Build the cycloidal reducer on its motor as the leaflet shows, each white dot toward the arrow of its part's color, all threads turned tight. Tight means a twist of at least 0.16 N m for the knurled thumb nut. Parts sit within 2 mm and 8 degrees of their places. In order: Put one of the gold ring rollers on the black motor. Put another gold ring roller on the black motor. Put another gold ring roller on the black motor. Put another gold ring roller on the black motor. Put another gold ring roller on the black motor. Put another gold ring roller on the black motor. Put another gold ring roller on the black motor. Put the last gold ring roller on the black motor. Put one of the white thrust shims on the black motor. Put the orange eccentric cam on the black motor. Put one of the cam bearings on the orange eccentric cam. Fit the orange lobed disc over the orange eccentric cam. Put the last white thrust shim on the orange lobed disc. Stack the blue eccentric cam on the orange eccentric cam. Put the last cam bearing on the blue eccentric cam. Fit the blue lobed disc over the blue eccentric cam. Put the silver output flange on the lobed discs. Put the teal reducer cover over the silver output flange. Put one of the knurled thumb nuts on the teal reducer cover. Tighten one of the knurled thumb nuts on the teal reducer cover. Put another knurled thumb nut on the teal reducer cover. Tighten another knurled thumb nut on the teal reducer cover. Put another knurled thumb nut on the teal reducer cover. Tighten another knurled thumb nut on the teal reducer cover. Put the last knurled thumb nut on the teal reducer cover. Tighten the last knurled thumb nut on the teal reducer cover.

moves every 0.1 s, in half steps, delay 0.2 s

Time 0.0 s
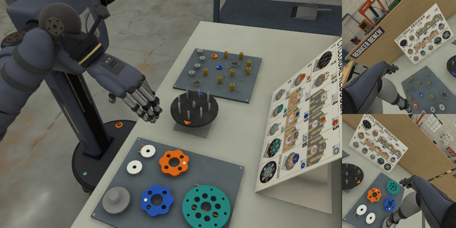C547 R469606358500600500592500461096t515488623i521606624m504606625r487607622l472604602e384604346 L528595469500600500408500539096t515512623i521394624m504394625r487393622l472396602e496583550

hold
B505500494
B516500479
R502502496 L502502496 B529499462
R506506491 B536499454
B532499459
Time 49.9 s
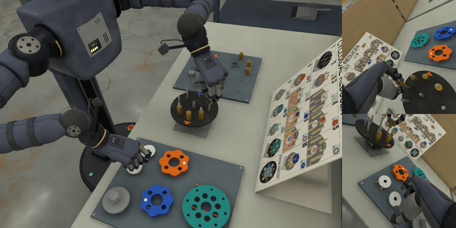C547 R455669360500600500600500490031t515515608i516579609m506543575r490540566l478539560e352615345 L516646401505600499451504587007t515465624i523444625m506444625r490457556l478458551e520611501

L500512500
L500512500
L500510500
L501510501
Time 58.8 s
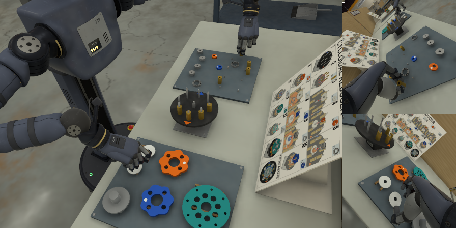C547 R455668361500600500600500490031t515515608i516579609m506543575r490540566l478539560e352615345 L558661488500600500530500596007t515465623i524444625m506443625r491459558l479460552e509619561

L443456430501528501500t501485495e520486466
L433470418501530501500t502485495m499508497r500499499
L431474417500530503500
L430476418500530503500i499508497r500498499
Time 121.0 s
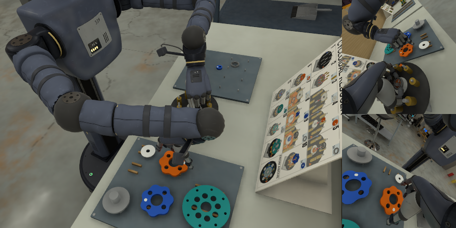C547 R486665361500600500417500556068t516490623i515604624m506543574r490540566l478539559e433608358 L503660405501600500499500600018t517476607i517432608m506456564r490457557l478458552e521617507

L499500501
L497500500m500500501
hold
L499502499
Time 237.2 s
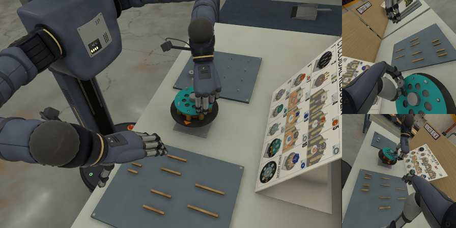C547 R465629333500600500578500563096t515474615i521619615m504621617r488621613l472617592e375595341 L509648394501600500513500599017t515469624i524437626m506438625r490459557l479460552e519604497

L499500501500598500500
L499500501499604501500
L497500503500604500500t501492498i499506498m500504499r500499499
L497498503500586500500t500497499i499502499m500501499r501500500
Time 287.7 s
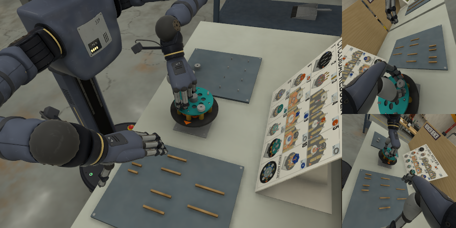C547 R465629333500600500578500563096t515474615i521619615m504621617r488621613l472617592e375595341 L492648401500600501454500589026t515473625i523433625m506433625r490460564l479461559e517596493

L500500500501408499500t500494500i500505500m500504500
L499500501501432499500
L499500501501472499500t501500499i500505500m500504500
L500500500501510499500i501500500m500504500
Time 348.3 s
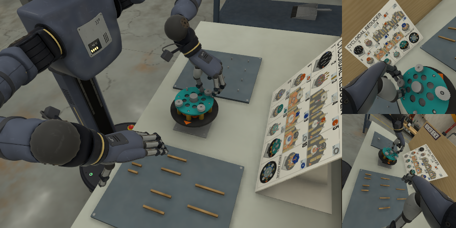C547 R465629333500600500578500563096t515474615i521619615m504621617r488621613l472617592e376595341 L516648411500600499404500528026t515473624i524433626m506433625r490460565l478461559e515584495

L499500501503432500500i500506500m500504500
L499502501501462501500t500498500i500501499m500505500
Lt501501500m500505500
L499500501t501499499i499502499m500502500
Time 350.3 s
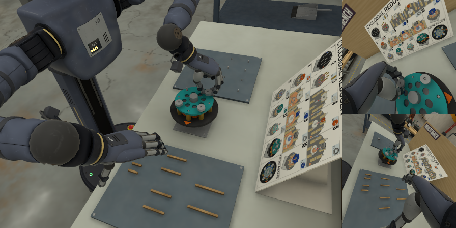C547 R465629333500600500578500563096t515474615i521619615m504621617r488621613l472617592e376595341 L516648411501600500404500528014t515467624i525437626m506440624r490458557l478458551e514584492

L496504496499600501500e522520579
L493504495499596501500t499470487i496521492m500509496
L493504495500584500500
L492504494499570501500t493472488i496522492m500507497
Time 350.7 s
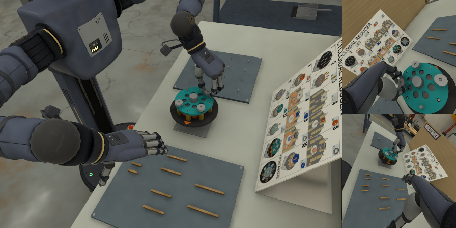C547 R465629333500600500578500563096t515474615i521619615m504621617r488621613l472617592e376595341 L516648412500600501443500582012t523466624i524436626m506444623r490457556l478458551e519588509

L492502494499556501500t490472488i497522492m500505498
L491502492500544500500e504514510
L491502492500540500500t487472487m501503498e503512503
L489502494500540500500e503514500
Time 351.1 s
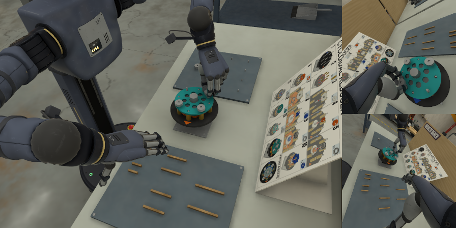C547 R465629333500600500578500563096t515474615i521619615m504621617r488621613l472617592e376595341 L517648411500600500473500596010t525466624i525437626m505446623r490457556l478458551e520592514

L489502494499540501500t485471487i496520493m501501499
L488502495500540500500t482471487i496519493
L486502496500540500500
L485502495501542501500
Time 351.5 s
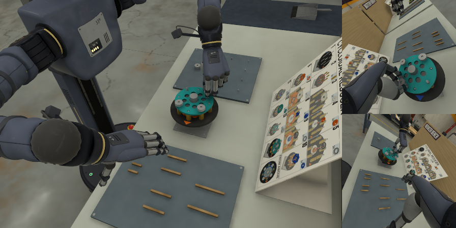C547 R465629333500600500578500563096t515474615i521619615m504621617r488621613l472617592e376595341 L517648411501600499502501600008t529465623i524435626m505448622r490457556l478458551e521596515

L485502495501542501500
L485502495503542500500
L482504495503542500500t489472487m501496501
L480502502503542500500t512479491i497523493m500508497
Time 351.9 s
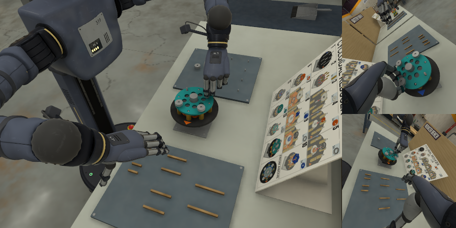C547 R465629333500600500578500563096t515474615i521619615m504621617r488621613l472617592e376595341 L518648410500600499525501597000t506456620i523436626m506447622r490457556l478458551e522601513

R497496505 L494500511501538499500t513490496i498516494m499513494e498510483
L501502513500538500500t513491497
L499502514501538501500t513489496i498514495m498515493
R501496504500498500500 L499502514501536501500
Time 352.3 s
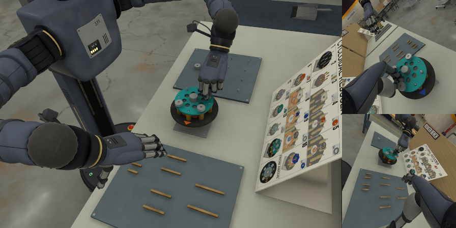C547 R465629332500600500578500563096t515474615i521619615m504621617r488621613l472617592e375596341 L515648409500600499551501586000t505446616i524445624m507442625r490457556l478458551e521604507

L498504515501536499500t512488495i496516494m499516492
L498504515501532499500t513487494m500517492
R498496507 L499504514503520500500t513486494i495517493
L501504513
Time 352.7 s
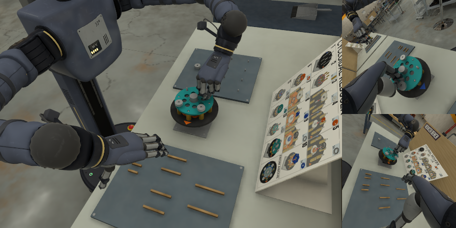C547 R465629332500600501577500564096t515474615i521619615m504621617r488621613l472617592e376595341 L515648409500600499570501571000t504447617i525445626m506443625r490457556l478458551e520607502

Li496516493m497517491
Lt513486494i498517493
L504500504500500500500
hold
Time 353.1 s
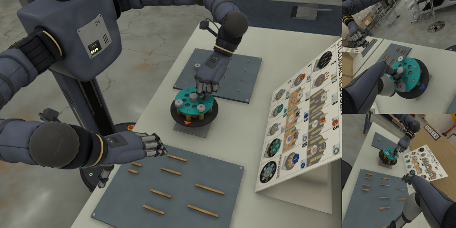C547 R465629333500600500577500564096t515474615i521619615m504621617r488621613l472617592e376596341 L514648409500600499573501569000t505446617i519446626m506442626r490457556l478458551e520607501

L505500506m499519490
Li499515493
hold
hold
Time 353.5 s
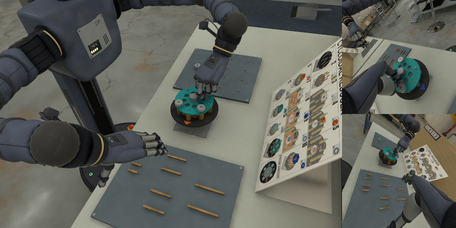C547 R465629333500600500577500564096t515474615i521619615m504621617r488621613l472617592e376596341 L513648409500600499573501568000t506446618i521450625m502442627r490457556l478458551e520607501

L503500503500500500500
hold
Lt512486492m504518491
hold
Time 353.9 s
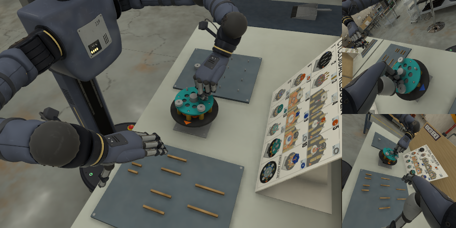C547 R465629333500600500577500564096t515474615i521619615m504621617r488621613l472617592e376596341 L513648409499600499573501568000t506447618i521452624m500443627r490457556l478458551e520607500

Lm505517491
Lt511489493i499509495m505515492
Lt508505501i501496500m505505496r500500503l501502502
Lt507524506i503486502m505492499r501502508l500501504
Lt503530506i502483502m502487500r500501506l500502505
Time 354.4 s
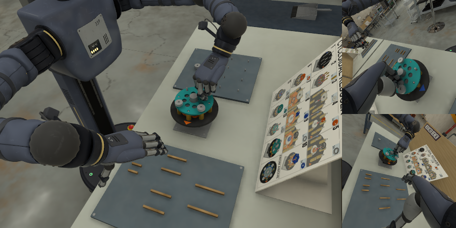C547 R465629333500600500577500564096t515474615i521619615m504621617r488621613l472617592e376596341 L513648409499600499573501568000t508447617i521451623m502442627r490458557l478459552e520607500

Lt504534507i501488501m501488500
Lt505537507i501485501m501493500r500500502l500500502
Lt507539507i502481502m501498499r500500502l501500502
R504496507 Lt508542507i503478503
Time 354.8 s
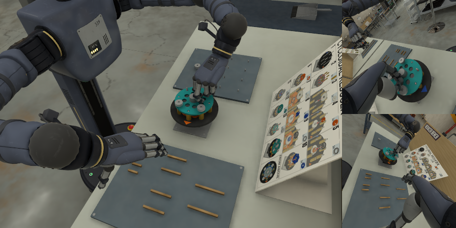C547 R464629332500600501577500564096t515474615i521619615m504621617r488621613l472617592e376596341 L512648407499600499573501568002t511454617i522445622m505429626r490459563l478461556e520607500

Lt509546507i503476504m501501500r500501501l501500502
Lt510549506i504474504m501501500r500501501
L510490526503498497500t509549506i504474504
L516470536506498497500t508549505i505474504l500500501
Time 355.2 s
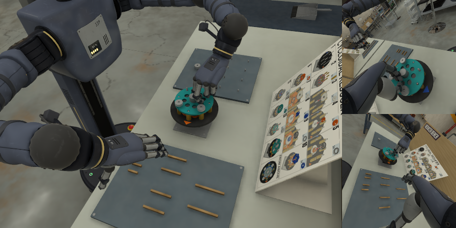C547 R465629332500600501577499564096t515474615i521619615m504621617r488621613l472617592e376595341 L513647406499600498573502568008t515457619i522439622m506430626r490460565l479461559e520607499

L518450556506492497500t510549503i505478502
L509448573501484499500t503525500i504494500
R500496506 L498460579499478499500t494484500i500510500e508476597
R496502496 L492490587500474500500t491474501i497516500e504488616
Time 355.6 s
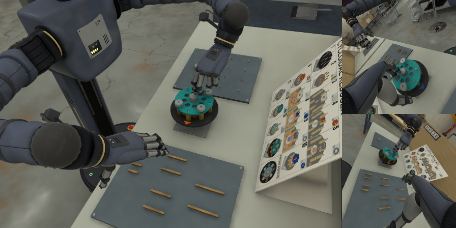C547 R466628334500600500577500564096t515474615i521619615m504621617r488621613l472617592e377595341 L515639416500600500568500573067t525503624i527412626m507430625r490460566l479461560e521603507

R493502493500502500500 L490516594501474501500t494479500i497515499
L492528603501474501500t497489499i498509499
R501498504 L495536606500474500500
L495542603500472500500
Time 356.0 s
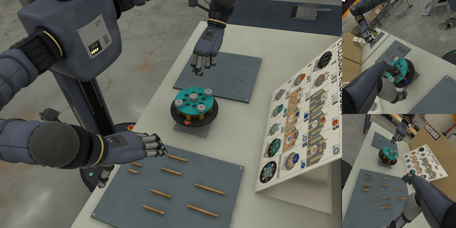C547 R464629332500600500578500563096t515474615i521619615m504621617r488621613l472617592e376596341 L513640435500600500553500585033t516478625i524429626m507430625r490460566l479461560e521603532

R503500500 L493544600501472501500e461514612
L493544597501474501500e453514609
L493544597500474500500e443512604
L493546597500474500500
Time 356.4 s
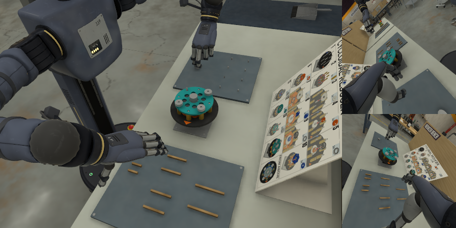C547 R465629333500600500578500563096t515474615i521619615m504621617r488621613l472617592e376595341 L512651460500600500532500595030t515475624i524431625m507430625r490460566l479461560e512607557

L495542588500476500500
L496542573501478501500
L497540551501482501500
L499538525500486500500
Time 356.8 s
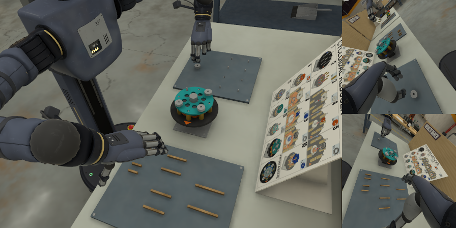C547 R465629333500600500577500563096t515474615i521619615m504621617r488621613l472617592e376595341 L511660477500600500515500599030t515476624i524431625m507430625r490460566l479461560e499610576

L500530508501492499500
L501518501
hold
L500500500500500500500
